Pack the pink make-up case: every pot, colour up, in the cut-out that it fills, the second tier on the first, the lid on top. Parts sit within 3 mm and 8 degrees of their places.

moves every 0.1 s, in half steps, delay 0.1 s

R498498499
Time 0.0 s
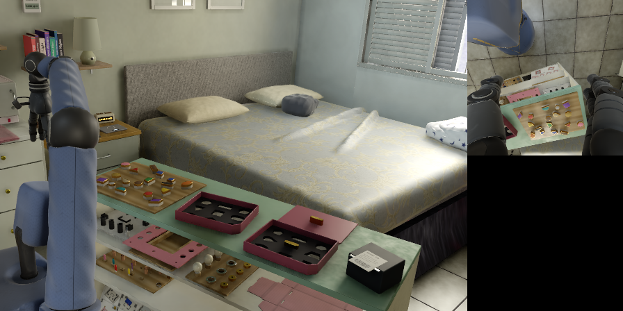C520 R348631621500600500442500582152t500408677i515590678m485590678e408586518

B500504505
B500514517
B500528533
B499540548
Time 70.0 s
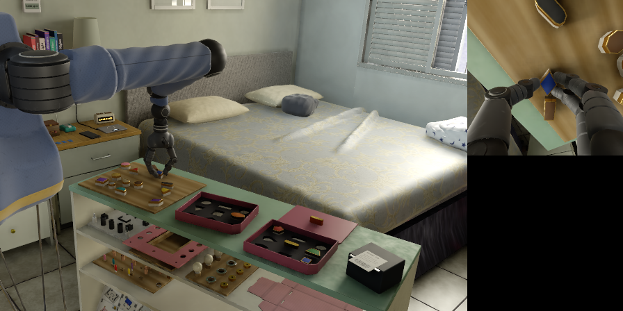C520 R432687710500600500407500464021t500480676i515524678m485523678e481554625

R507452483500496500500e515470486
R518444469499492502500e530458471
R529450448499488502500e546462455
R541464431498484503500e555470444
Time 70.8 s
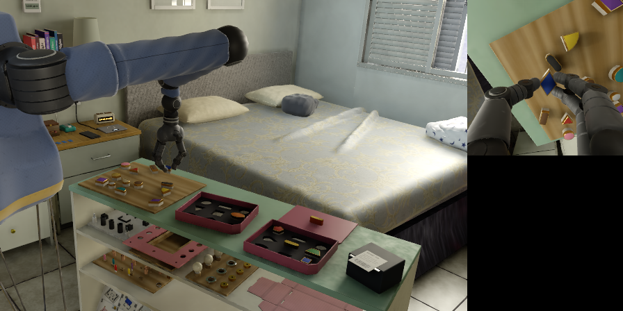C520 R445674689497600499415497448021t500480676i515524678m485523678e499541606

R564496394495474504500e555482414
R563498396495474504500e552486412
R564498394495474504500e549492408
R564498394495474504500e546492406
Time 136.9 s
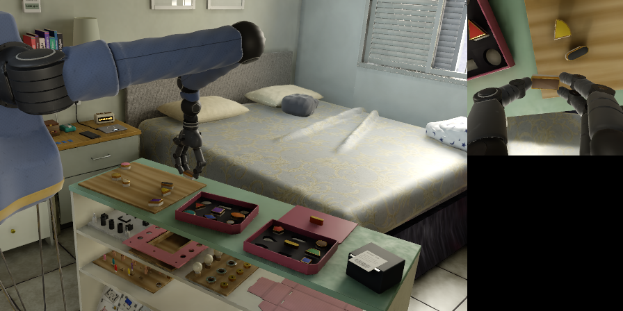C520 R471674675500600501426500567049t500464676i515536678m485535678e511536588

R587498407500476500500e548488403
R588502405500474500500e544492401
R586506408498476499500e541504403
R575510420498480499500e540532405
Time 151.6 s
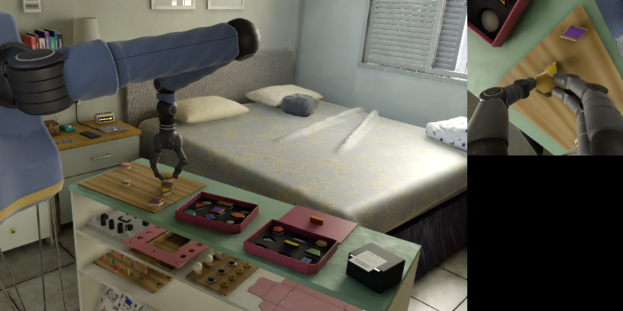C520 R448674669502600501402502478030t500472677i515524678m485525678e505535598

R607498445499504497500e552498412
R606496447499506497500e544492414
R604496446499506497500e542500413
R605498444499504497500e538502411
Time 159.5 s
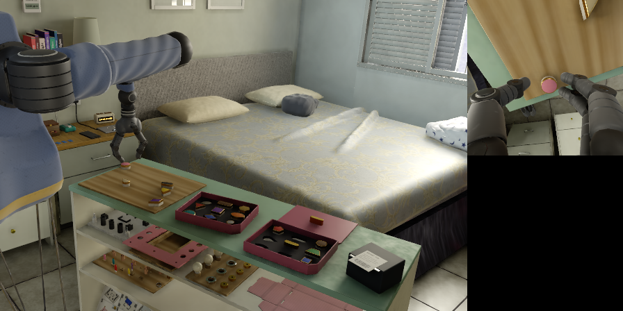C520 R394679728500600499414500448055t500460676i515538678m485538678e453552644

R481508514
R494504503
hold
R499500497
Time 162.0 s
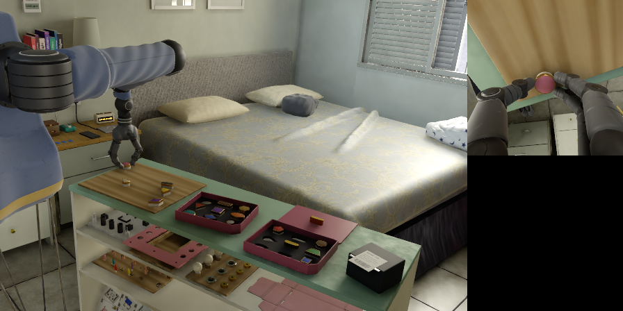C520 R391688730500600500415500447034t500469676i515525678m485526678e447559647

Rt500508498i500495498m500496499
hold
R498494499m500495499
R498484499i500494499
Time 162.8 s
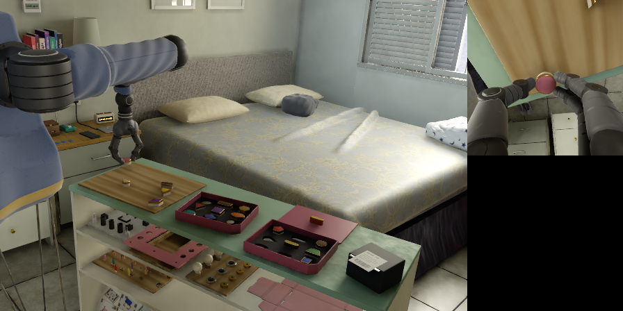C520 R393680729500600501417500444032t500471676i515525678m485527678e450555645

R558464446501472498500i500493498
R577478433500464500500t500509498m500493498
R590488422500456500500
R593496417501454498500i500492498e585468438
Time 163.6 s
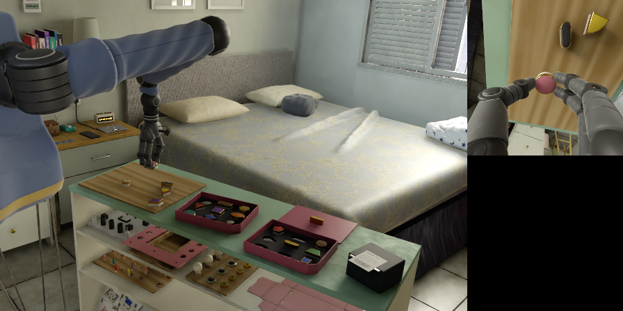C520 R431674696502600505467505406031t500471676i515524678m485526678e488535617

R593498417502454501500e574474413
R593498417502454501500
R592496418502456501500
R592498418502456501500e565484401
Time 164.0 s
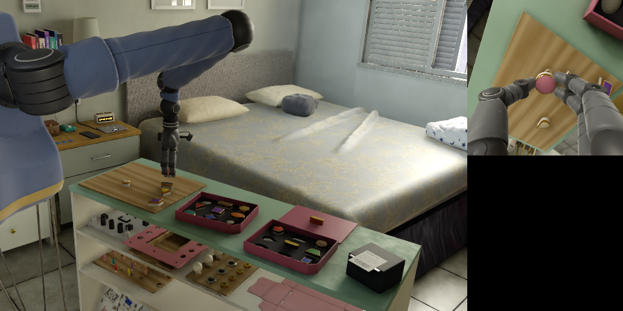C520 R449674680500600507497507400031t500471676i515524678m485526678e500530602

R594498418503454499500e560484398
R593502417503454499500e552486399
R589504419502454501500e552500396
R579510429502460501500e551524398
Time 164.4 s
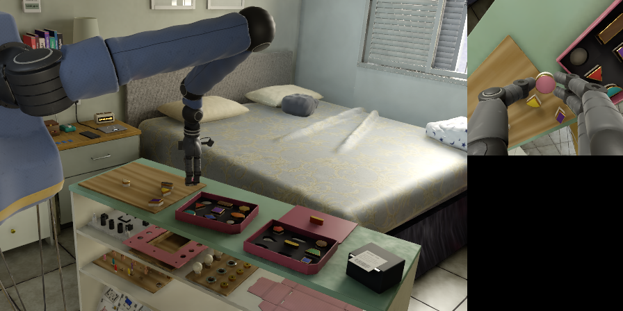C520 R470675663497600509530509405031t500471676i515524678m485526678e513526580

R566514440502468501500e549552404
R548514456500476500500e539560423
R534512469500482500500e526554446
R515510486e515544469
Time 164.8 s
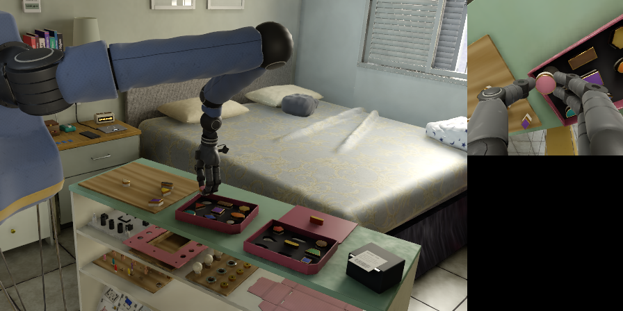C520 R483678651494599509551511414031t500471676i515524678m485526678e523534559

R502504497e508530486
Re504516493
hold
hold
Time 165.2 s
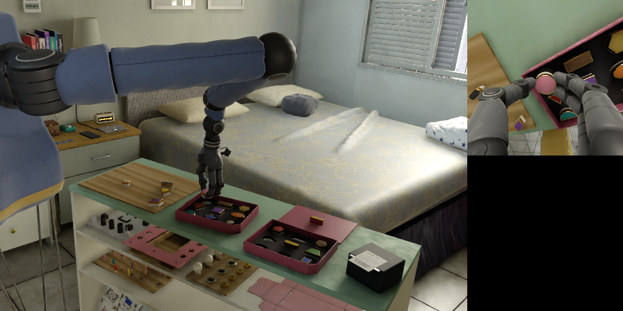C520 R485679650494599509553511416031t500471676i515524678m485526678e526540555

hold
R498498499
R498498499500498500500
hold
hold
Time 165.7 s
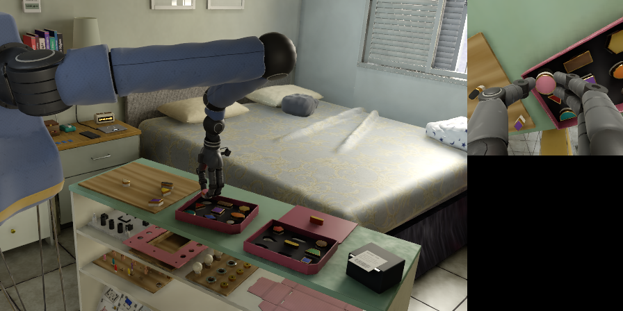C520 R485679650494599509553511416031t500471676i515524678m485526678e526540555

hold
hold
R497496501
R496496503
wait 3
R496506500t500508498i500494499m500495499e503518499
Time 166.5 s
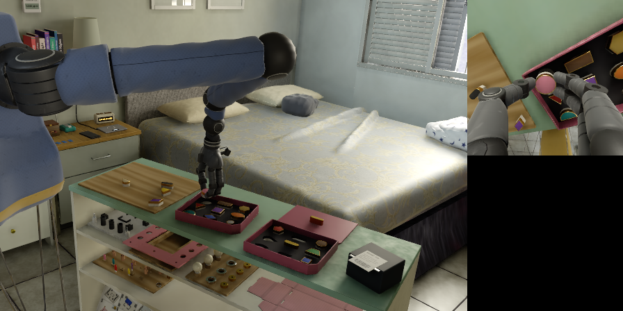C520 R485679650494599509553511416031t500471676i515524678m485526678e526540555

R496514500t500506498i500495499m500496499e505532496
R497520498i500496498m500497499e505538496
R498520499t500505498i500496498e504532497
R497514501t500504499i500496499e502522501
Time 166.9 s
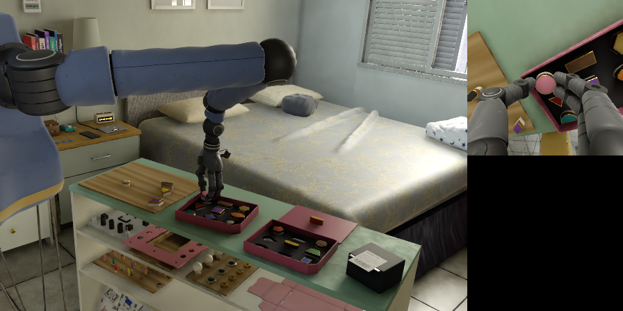C520 R484683650494599509553511416032t500471676i515525678m485527678e526546555

R496510500i500496499m500497499e501518498
R496504500i500497499e501514498
R497504498t500504499e501510498
hold
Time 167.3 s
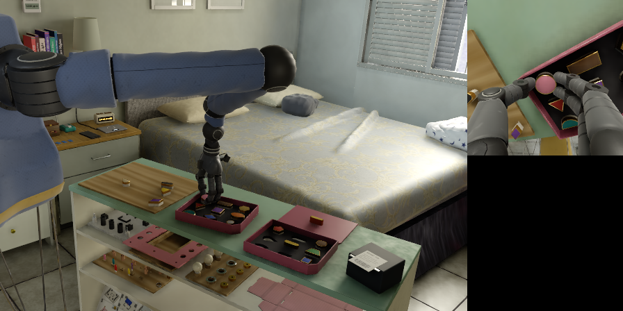C520 R484686650494599509553510416033t500471676i515525678m485527678e526548555

hold
Rm500498500
R498496499i500497500
Rt500503500i500498500
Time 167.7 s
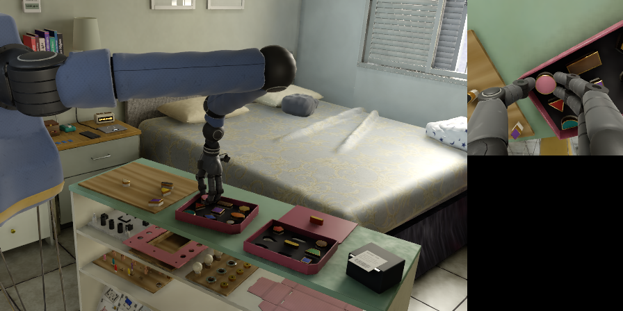C520 R484686650494599509553511416033t500471676i515525678m485527678e526548555

Rt500501500i500499500m500499500
Rt500499500i500500499m500500499
R498494499t500498500i500502500m500502500
Rt500498500i500503500
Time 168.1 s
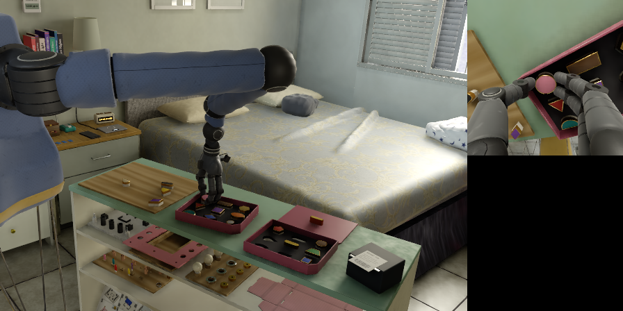C520 R485686650494599509553511416035t500470677i515526678m485528678e526548554

R496494500i500502500m500502500
R496494500i500503500
R497484501i500503500
R498472499m500501500
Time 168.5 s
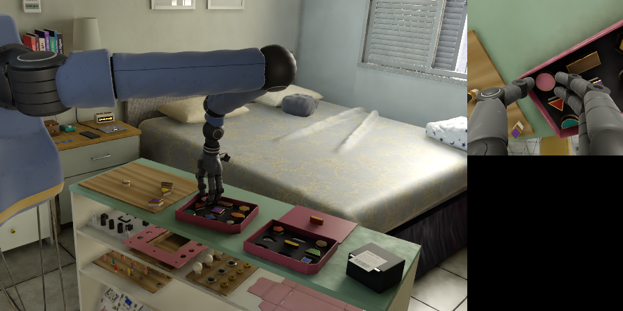C520 R484685650494599509553511416038t500468677i515528678m485530678e526548554

R498468499
R498470499
R498482499
hold
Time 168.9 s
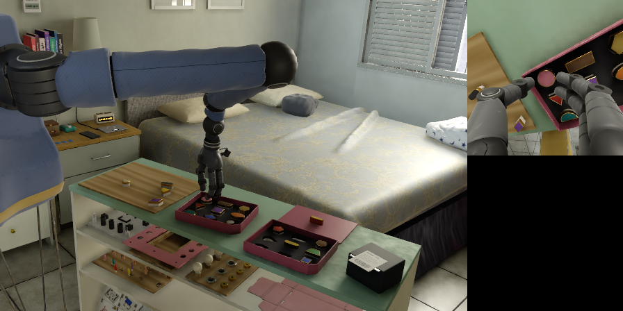C520 R485679650494599509553511416040t500468677i515531678m485530678e527545553

hold
hold
hold
R485494503498492499500t500498500i500502500m500502500
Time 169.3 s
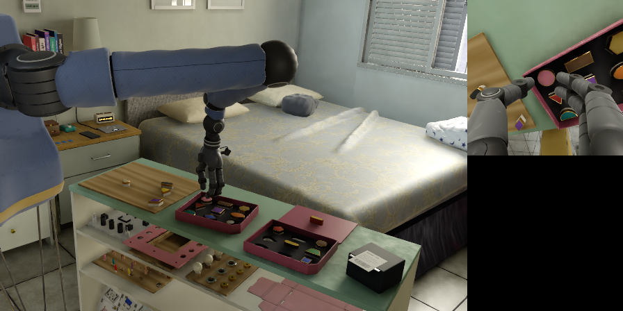C520 R485679650494599509553511416040t500468677i515531678m485530678e527545553

R472490509498482499500
R459486516499470497500i500501500
R450484520497462496500e483480550
R436486524497450496500e475478569
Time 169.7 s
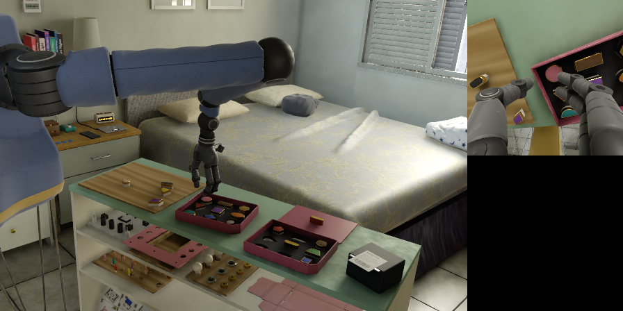C520 R478677653494600507566509426043t500466677i515532678m485532678e525543558

R423490530497442496500
R419494530496438495500
R419496530496438495500
R421500531497438496500
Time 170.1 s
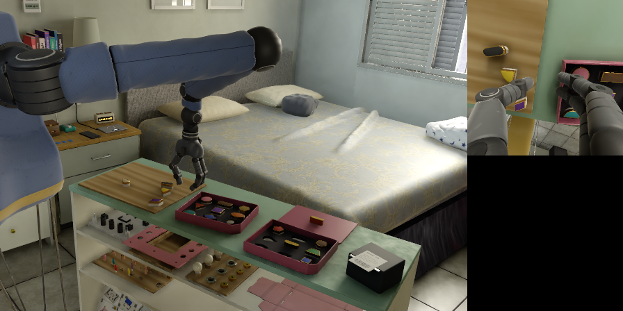C520 R461676660496600501594504466043t500466677i515532678m485532678e516538579

R422504529500440496500e455490580
R431510525500448496500e458492571
R441512520499456497500
R457512515501468498500
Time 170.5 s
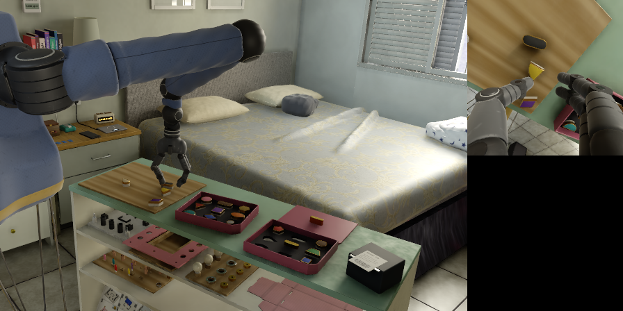C520 R446678665499600500600501505043t500466677i515532678m485532678e507536595

R471510511501478498500
R484508505501488498500
R492506502
hold
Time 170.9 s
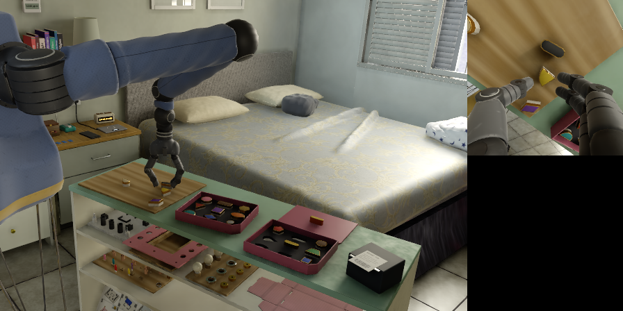C520 R442681667500600500599500516043t500466677i515532678m485532678e504537599

hold
hold
R496508500t500505500i500494500m500495500
R495518502500498500500
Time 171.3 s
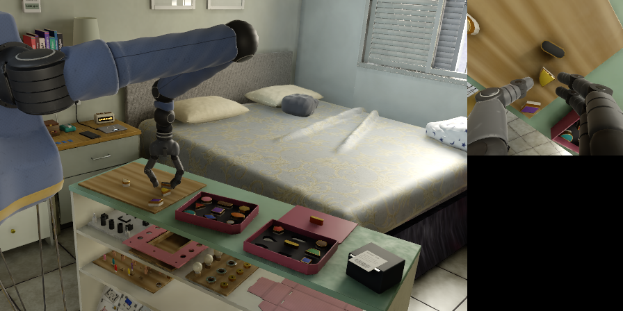C520 R442681667500600500599500516043t500466677i515532678m485532678e504537599

R495524502t500505500i500494500m500495500
R497522501500500500500t500505500i500494500m500495500
R498516499t500505500i500494500m500495500
R497508498t500505500i500494500m500495500
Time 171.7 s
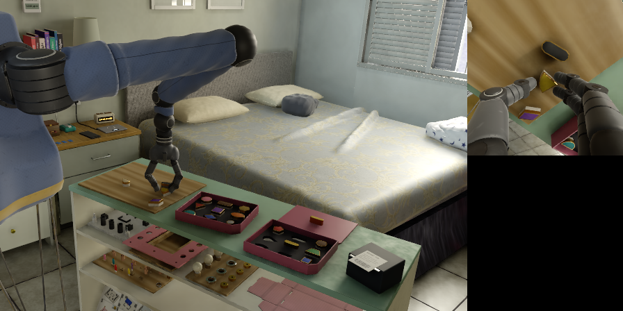C520 R442687667500600500599500517028t500474677i515523678m485525678e503541601

R497502498t500505500i500494500m500495500
Rt500505500i500494500m500495500
Rt500501500i500499500m500495500
Rt500504498i500497498m500498499
Rt500507497i500494497m500496498
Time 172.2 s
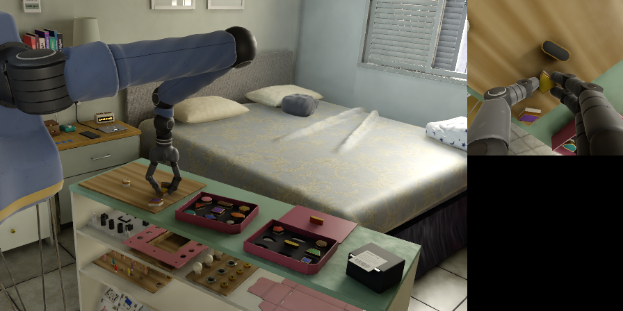C520 R442687667500600500599500517020t500477677i515519679m485521679e503541601

Rt500509496i500493497m500495497
Rt500507497i500495498m500495498
Rt500507498
R498494499i500494498
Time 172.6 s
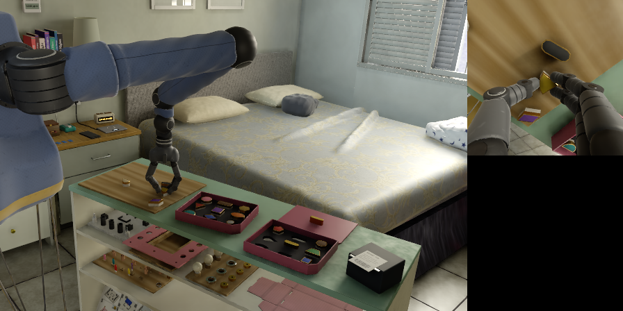C520 R442687667500600500599500517019t500479676i515519678m485521678e503541601

R498482499
R499468497500502500500
R509454489500508500500
R521444475499518497500t500508497m500494498e521466463
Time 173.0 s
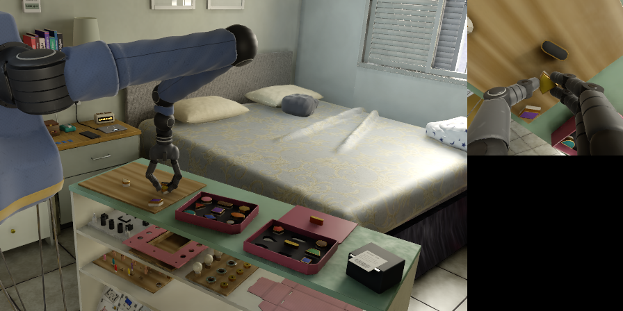C520 R442683667500600500599500515019t500478676i515519678m485521678e505538598

R536450461499530497500e528468449
R547464444500538496500i500493498
R562480431498548495500t500509497i500492498m500493498
R575490420498558495500
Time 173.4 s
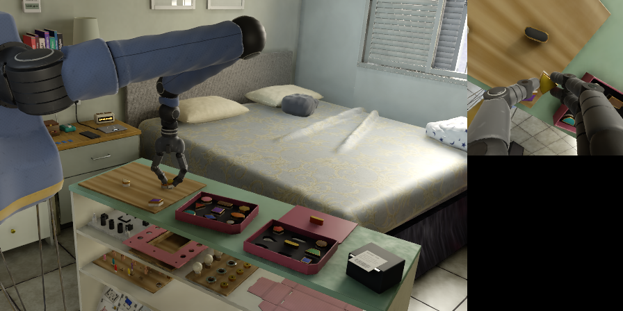C520 R451674657502600500600498491018t500479676i515519678m485521678e512533585

R579496416497562494500e547506407
R579496413497562494500e538502411
R579496416497560494500e535506409
R578498418496560495500e535512405
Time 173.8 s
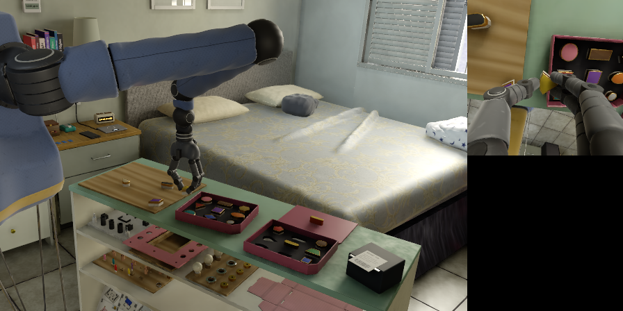C520 R467674641505600498588494453018t500479676i515518678m485520678e520533569

R580498414494562494500e531512405
R580498414494562494500e526510405
R579498416493562496500e523512403
R578496418493560496500e519512405
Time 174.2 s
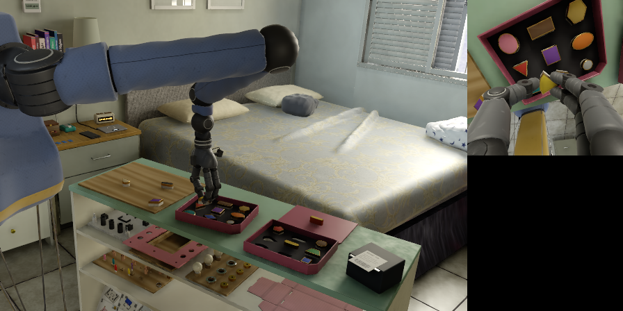C520 R485674622506600492557490418018t500479676i515518678m485520678e527535547

R579498416493560496500e516516399
R579496416495560497500e510516400
R580498414492562498500e507518401
R582496415494562499500e502518402
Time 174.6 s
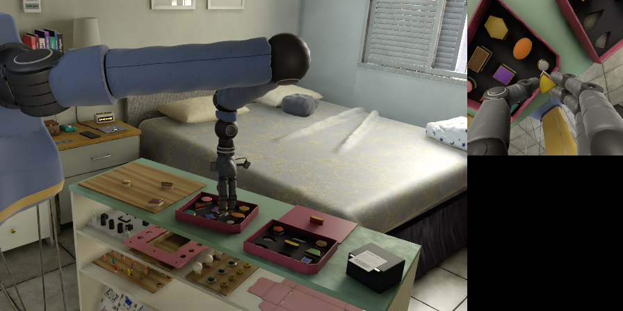C520 R506674602501599486509486401018t500479676i515518678m485520678e530538519

R579502416493560501500e499522408
R578504418493560501500e497522411
R568510428494552499500e495522431
R558514438494542499500e495520447
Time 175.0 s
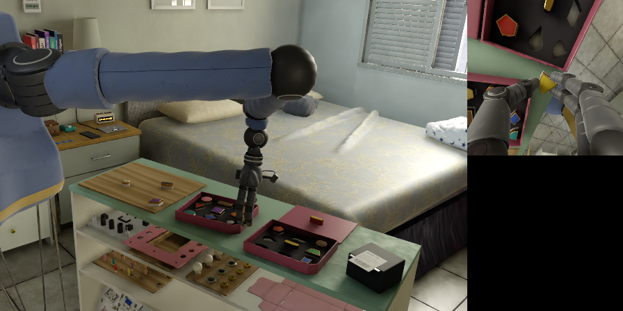C520 R521675586493598483469482407018t500479676i515518678m485520678e530542503

R542514455496532500500e496518466
R528510470498522499500
R513508485498512499500
R503504495
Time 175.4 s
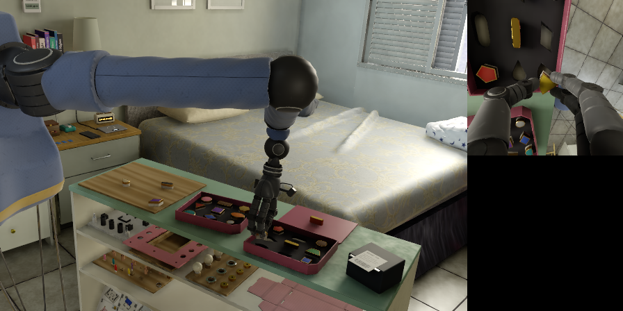C520 R532678575488598483447479418018t500479676i515518678m485520678e529545494

hold
hold
hold
R496506500505500496500
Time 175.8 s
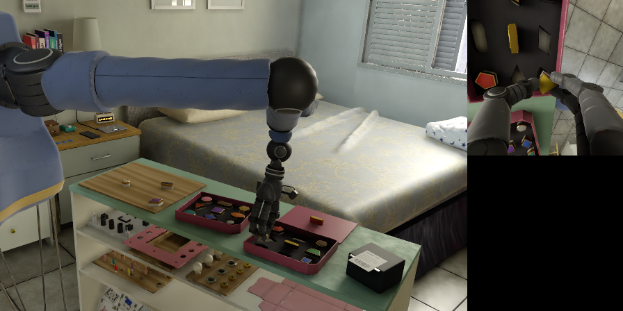C520 R533679574488598483445479419018t500479676i515518678m485520678e529546494

R497514498508498493500t500506498i500494498m500495499
R497516496t500505498i500495498m500496499
R497514498504500497500t500504499i500496499m500497499
R496514500
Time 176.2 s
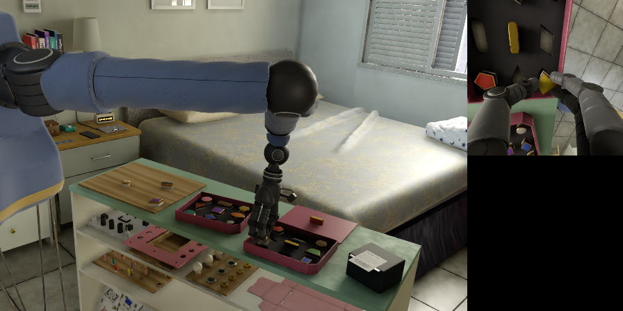C520 R533682574491599486445483418018t500478676i515518678m485520678e529547491

R497510501t500504499
R497504501t500504499i500497499m500498499
R498500499
hold
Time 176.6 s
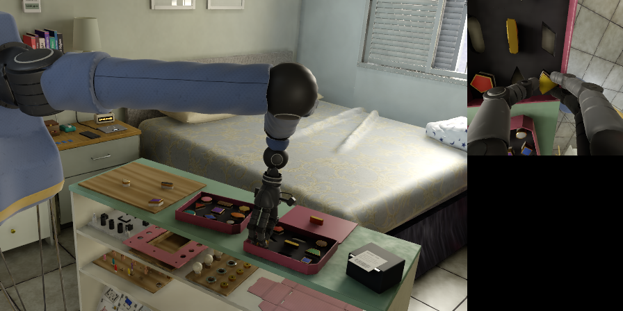C520 R532685575491599487445484418019t500478677i515519678m485521678e529548491

Rt500503499
hold
hold
Rt500502500i500498500m500499500
Rt500501500i500500501m500500501
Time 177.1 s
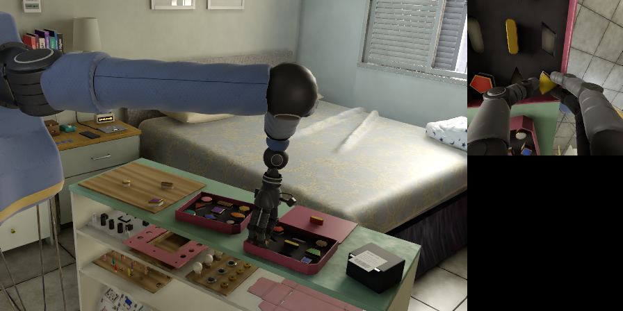C520 R532685575491599487445484418020t500478677i515519678m485521678e529548491

R496494500t500499500i500502500m500502500
Rt500497500i500503500m500503500
Rt500496499i500503499m500503499
R498496499t500497500
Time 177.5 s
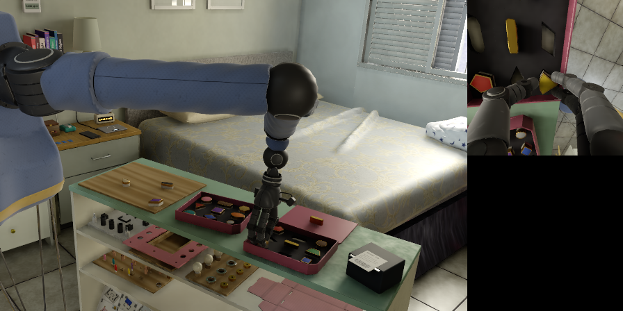C520 R532685575491599487445484418024t500476677i515521679m485523678e529548491

Rt500499500i500504500m500501500
R498494499i500503500
R498482499
R497472501
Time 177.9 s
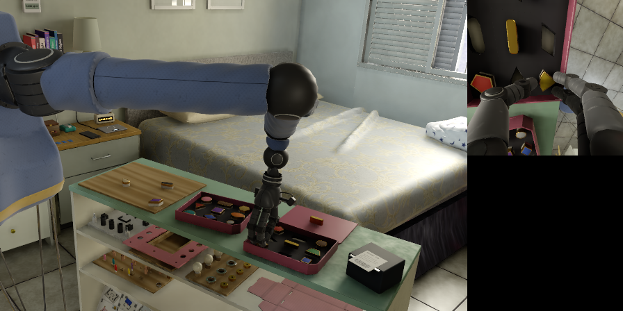C520 R533684574491599487445484418028t500474677i515525678m485525678e529548491

R496468500
R496472500
R496482500
hold
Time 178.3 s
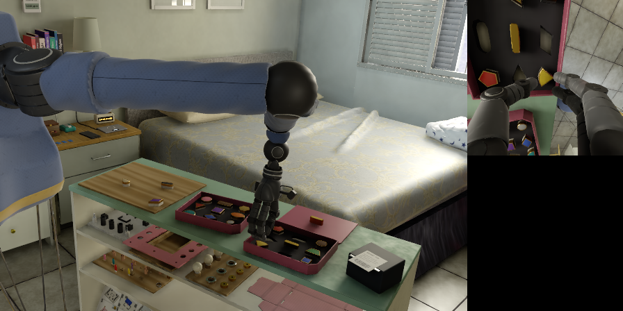C520 R532678575492599487445485418028t500474677i515525678m485525678e528547488

R498496499
hold
hold
hold
R483494509500498500500t500493500i500507500m500507500e502496513
